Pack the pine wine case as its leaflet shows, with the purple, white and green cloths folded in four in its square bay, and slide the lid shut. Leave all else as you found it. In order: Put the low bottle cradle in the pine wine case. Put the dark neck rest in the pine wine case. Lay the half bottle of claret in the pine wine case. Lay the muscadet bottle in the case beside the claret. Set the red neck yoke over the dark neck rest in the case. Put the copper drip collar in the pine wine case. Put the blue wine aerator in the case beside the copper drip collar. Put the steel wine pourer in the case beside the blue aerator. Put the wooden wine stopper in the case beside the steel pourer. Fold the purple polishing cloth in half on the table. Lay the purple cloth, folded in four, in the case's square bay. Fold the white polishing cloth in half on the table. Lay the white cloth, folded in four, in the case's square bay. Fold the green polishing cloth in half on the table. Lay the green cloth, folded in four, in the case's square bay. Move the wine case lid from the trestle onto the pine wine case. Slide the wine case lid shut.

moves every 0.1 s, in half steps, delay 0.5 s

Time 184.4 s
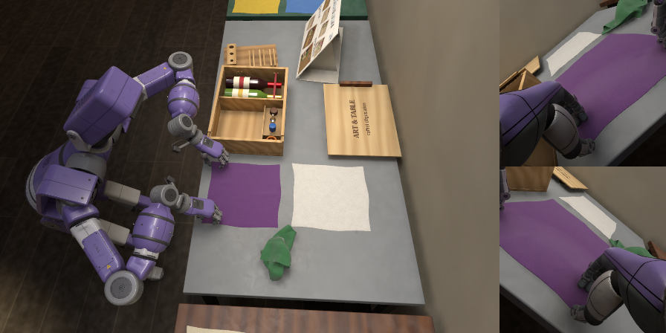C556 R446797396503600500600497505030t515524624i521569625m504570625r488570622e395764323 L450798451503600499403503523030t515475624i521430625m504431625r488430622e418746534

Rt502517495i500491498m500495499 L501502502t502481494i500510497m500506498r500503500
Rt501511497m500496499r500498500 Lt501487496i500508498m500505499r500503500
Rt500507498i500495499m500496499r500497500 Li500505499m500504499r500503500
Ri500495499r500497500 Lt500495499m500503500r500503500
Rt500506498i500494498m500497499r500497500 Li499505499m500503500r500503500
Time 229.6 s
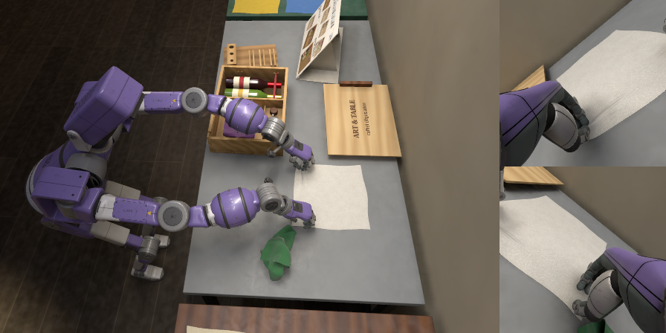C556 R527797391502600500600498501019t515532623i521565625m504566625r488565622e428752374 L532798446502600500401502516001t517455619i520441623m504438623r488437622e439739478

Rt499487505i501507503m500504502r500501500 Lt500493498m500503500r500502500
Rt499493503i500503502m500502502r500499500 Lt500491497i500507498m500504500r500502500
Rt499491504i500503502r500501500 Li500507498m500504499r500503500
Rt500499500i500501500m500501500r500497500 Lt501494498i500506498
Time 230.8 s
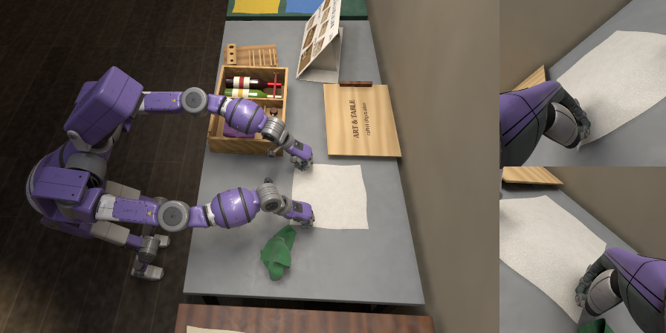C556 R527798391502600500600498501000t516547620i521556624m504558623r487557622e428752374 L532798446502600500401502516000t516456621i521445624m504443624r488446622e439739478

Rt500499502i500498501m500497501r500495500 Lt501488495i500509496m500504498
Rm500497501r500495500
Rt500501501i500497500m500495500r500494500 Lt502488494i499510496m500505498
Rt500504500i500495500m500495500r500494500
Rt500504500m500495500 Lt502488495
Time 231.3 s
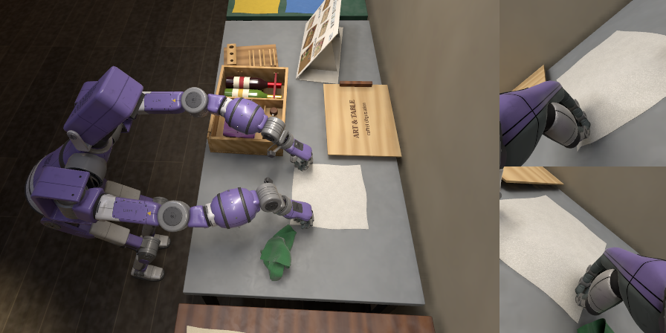C556 R527798391502600500600498501000t515542623i521556624m504558624r487556622e428752374 L532798446502600500401502516000t516455621i521445624m504444624r488447622e439739478

Rt500504500i500495500m500495500
Rt500505500i500493499m500494500
Rt501508497i499493498m500497499
Rt502517493i498488495m501495497 Lm501505498
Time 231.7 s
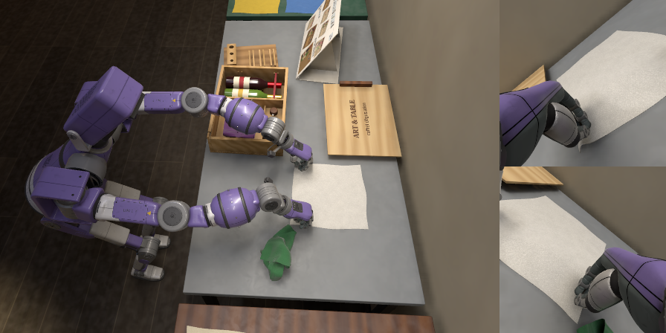C556 R527797391502600500600498501000t515542624i521554625m504554625r487550622e428752374 L532798446502600500401502516000t516454621i522446624m504444624r488448622e439739478

Rt503527489i498483493m501492496 Lr500501500
Rt503526490
hold
hold
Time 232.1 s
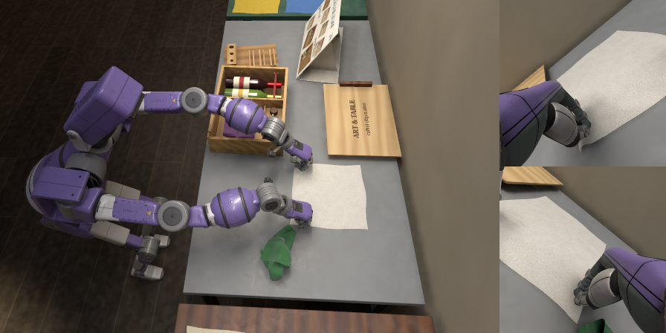C556 R527797391503600500600497501000t515543626i522552626m504549626r487547622e428752374 L532798446502600500401502516000t516453621i522446624m503445624r488448622e439739478

hold
hold
hold
hold
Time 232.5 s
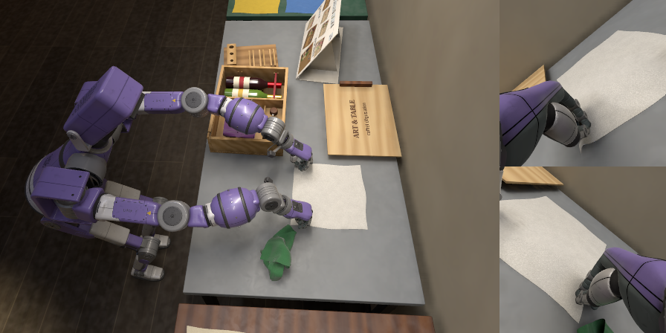C556 R527797391502600500600498501000t513544625i516552626m504548626r487547622e428752374 L532798446502600500401502516000t516453621i522446624m504445625r488449622e439739478

R500496500
R500490500t504525490i503483493r500501500
R500486500t503516494i503489496m500499498r500505500
R500488500t502509497i503492498r500503500
R502494503500504500500t502496499i503503500m500507500r500508500
R506496508501508502500t501488499i501509499m500512501r501509500
R505498511t501483499i501515500m500517501r500514500
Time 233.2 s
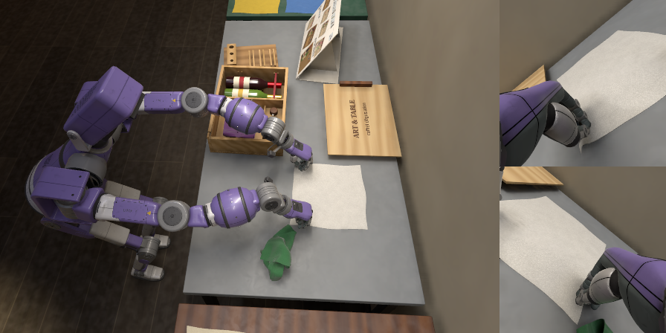C556 R527796391502600500600498501000t513544625i517552626m504548626r487547622e428752374 L532798446502600500401502516000t516453621i522446624m504445625r488449622e439739478

R504500509t500481500i500518500m500516500r500516500
R503504505t500483500i500516500m500516499r500518500
Rr500512500
hold
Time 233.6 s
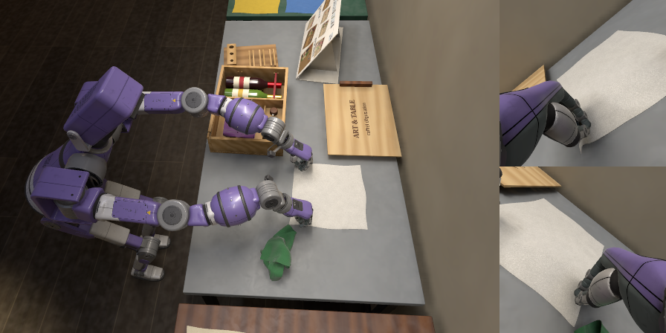C556 R527795391502600500600498498000t515541624i521554626m504554625r487554622e429750376 L532798446502600500401502516000t516453621i522446624m504445625r488449622e439739478

Rr500502500
R500500500
hold
hold
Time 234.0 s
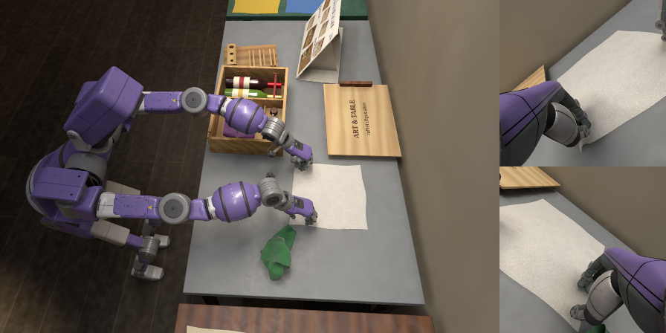C556 R528795393502600500600498498038t515520624i521574626m504574625r488574622e429749379 L532798446502600500401502516000t516453621i522446624m504445625r488449622e439739478

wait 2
R500506500
R500510500
R497512499
R497512499
hold
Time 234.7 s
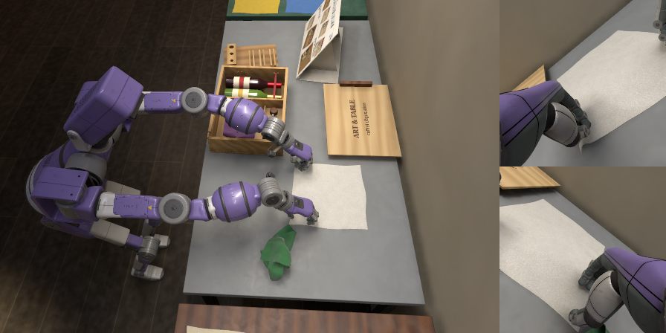C556 R528795393502600500600498498042t515518624i521575625m504576625r488576622e429749378 L532798446502600500401502516000t516453621i522446624m504445625r488449622e439739478

R501502502
hold
hold
Rt500502500i500498500m500498500r500498500
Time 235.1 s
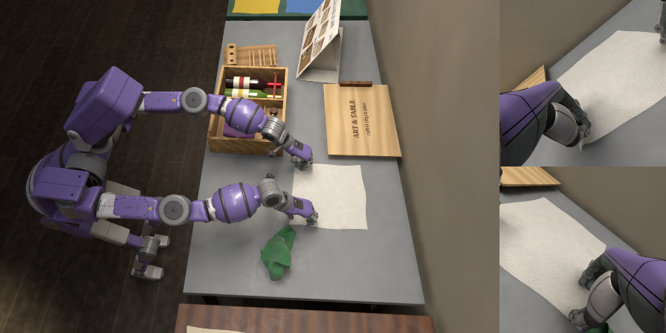C556 R527797393502600500600498498042t515518624i521575625m504576625r488576622e429751377 L532798446502600500401502516000t516453621i522446624m504445625r488449622e439739478

Rt501508499i500496499r500494500
Rt501516497i500491498m500496499
Rt502521496i500488498m500494499r500495500
Rt501517496m500494499r500497500
Rt499490503i500504502m500500501r500502500
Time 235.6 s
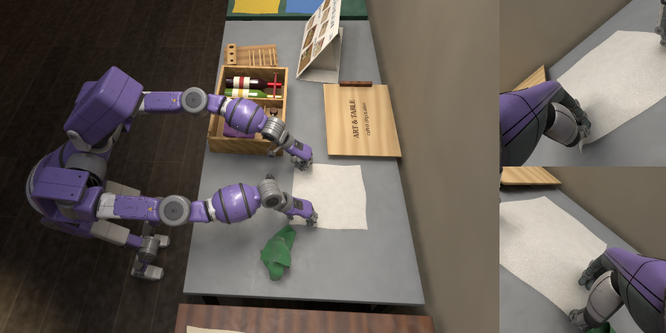C556 R527797393502600500600498498042t515518624i521575625m504575625r488576622e429751378 L532798446502600500401502516000t516453621i522446624m504445625r488449622e439739478

Rt499486504i500506502m500500501r500501500
hold
Rt500498500i500499500m500498500r500497500
Rt500505500i500497500m500499500r500493500
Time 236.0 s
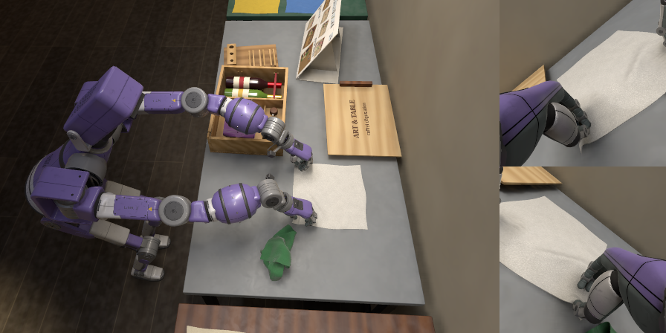C556 R527797393502600500600498498013t516538621i521563623m504569624r488569622e429751378 L532798446502600500401502516000t516453621i522446624m504445625r488449622e439739478

Rt500510498i500495499m500498500r500494500
Rt499500500i500499500m500499500r500498500
Rt500504499i500497500m500497500r500497500
Rt501510497i500493498m500496499
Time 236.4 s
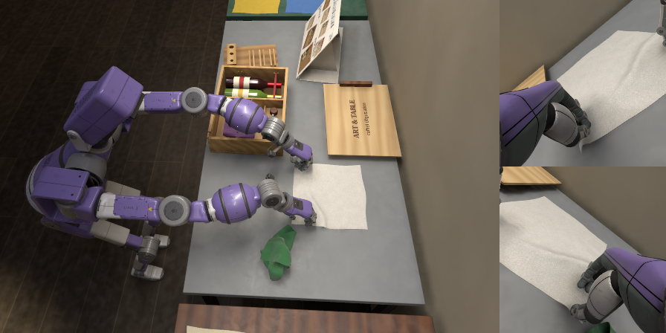C556 R527797393502600500600498498029t515525624i521569625m504569625r488570622e429751378 L532798446502600500401502516000t516453621i522446624m504445625r488449622e439739478

Rt502519494i500489497m500494498r500497500
Rt502517494i500490497m500494498r500497500
Rt501510497
Ri499495499m500497500r500498500
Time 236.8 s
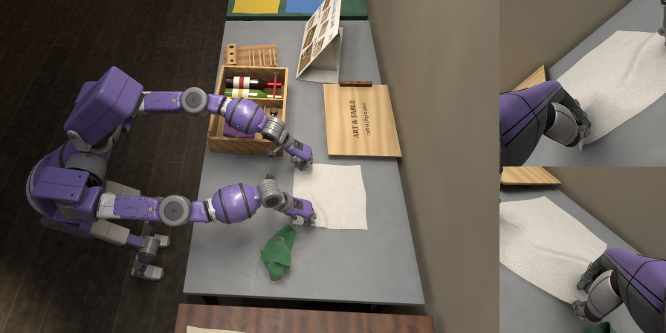C556 R527797393502600500600498498021t515530624i521566625m504567625r488565622e429751378 L532798446502600500401502516000t516453621i522446624m504445625r488449622e439739478

Rt501506498i499494498m500497500r500498500
Rt501506498i499493498r500497500
Rt501507497i500492497m501497499r500497500
Rt501508497m501497499
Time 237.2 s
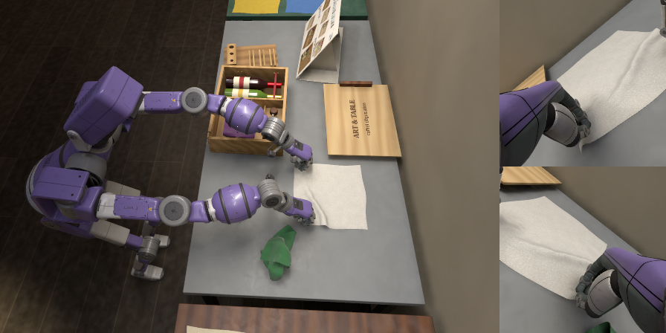C556 R527797393502600500600498498000t516545620i521558623m504561623r488560622e429751378 L532798446502600500401502516000t516453621i522446624m504445625r488449622e439739478

Ri500493498r500498500
hold
Rm500497500
Rt501507498i499493498r500499500
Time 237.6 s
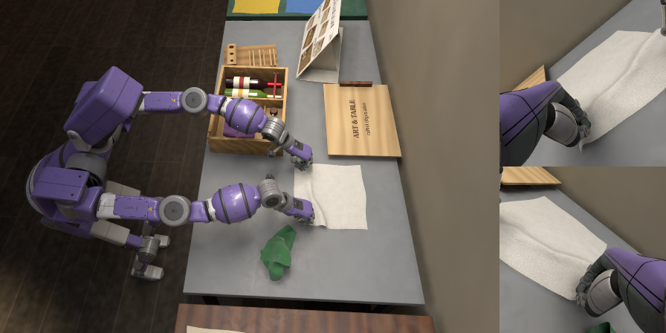C556 R527797393502600500600498498000t516546620i521556623m504559623r488558622e429751378 L532798446502600500401502516000t516453621i522446624m504445625r488449622e439739478

Rm500497499r500499500
Rt501508497i499492497m500497499r500498500
Rt502509497i500491497m500496499
Rr500498500
Ri500491497
Rt502510496i499490496m500495498r500498500
hold
R499502498
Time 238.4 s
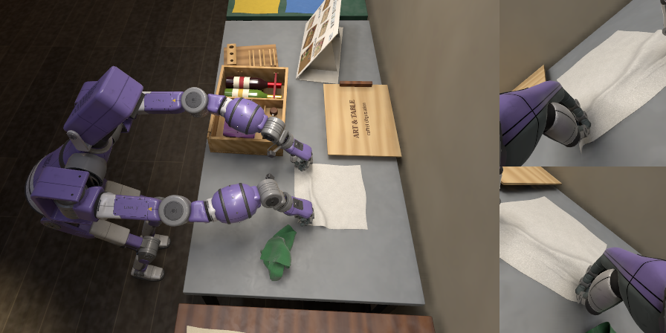C556 R527797393502600500600498498000t516548621i521555625m504557624r488553622e429751378 L532798446502600500401502516000t516453621i522446624m504445625r488449622e439739478

R496496501 L498496501
R491490501 L496490501
R484482501e495500460 L491482501
R478476500i499489496 L489474502
R475474502 L488470501
R478476503 L490474499
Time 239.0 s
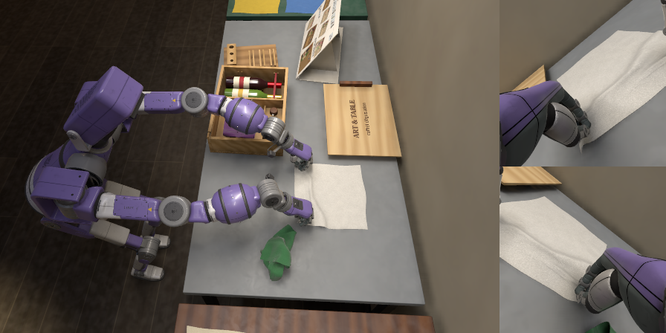C556 R527797393502600500600498498000t515548621i521555625m504556624r488552622e429752376 L532797446502600500401502516000t516453621i522446624m504445625r488449622e439739479

R482480502m500495498 L491480501
R488484501t502511495 L494486502
R494492502 L496492501
hold
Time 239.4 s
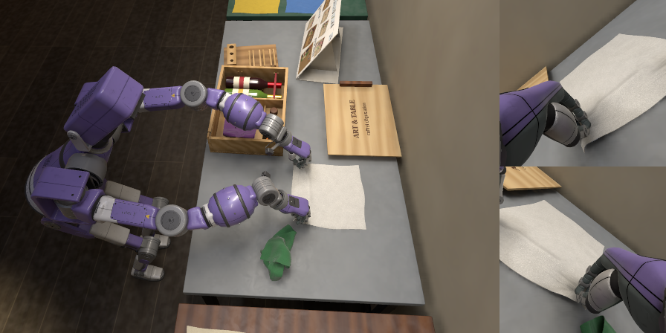C556 R522792393502600500600498498000t515548621i521555625m504556624r488552622e427752367 L529792446502600500401502516000t516453622i522446624m504445625r488449622e438733483

R500500500r500499500 L500500500
hold
L500500500
hold
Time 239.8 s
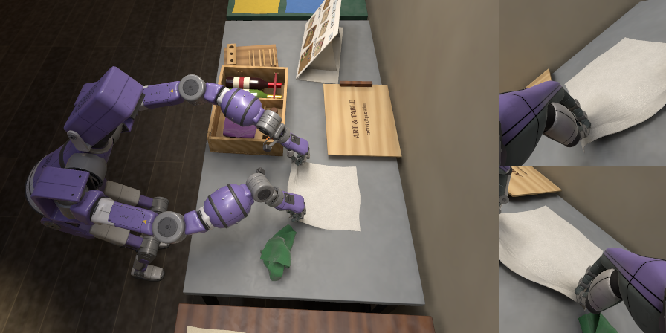C556 R520789394502600500600498498000t515548621i521555625m504556624r488552622e426752364 L528789446502600500401502516000t516453622i522446624m504445625r488449622e438730485

R499500498
R492498498 L493498500500502500500
R483494499 L484494501
R472490502500498500500 L473488503500502500500
R463486503499496503500 L463484503498504501500
R453484502 L453482505499504503500
R446482502501496502500 L446482505499504503500e481470554
